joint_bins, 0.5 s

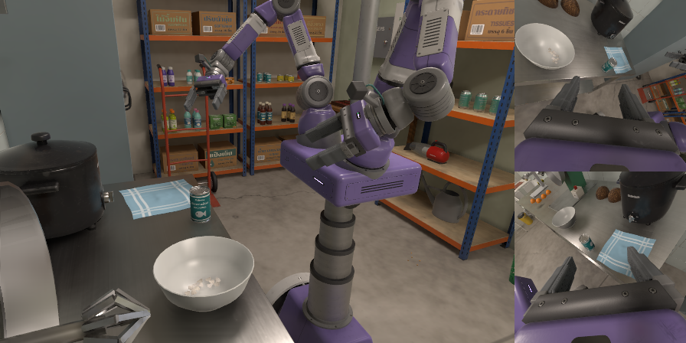R joints 14 5 -12 125 59 48 64, 424 -206 268, 51 67 -54, 73 -67 -14, 94. L joints 53 -4 -4 127 51 65 76, 322 331 272, 62 -58 -53, -40 -81 41, 72. Torso joints 313. Camera 679 911 480, -35 -86 -36, -93 37 2

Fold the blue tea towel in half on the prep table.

119 164 129 94 85 122 129 59 88 141 168 149 118 54 130 60 128
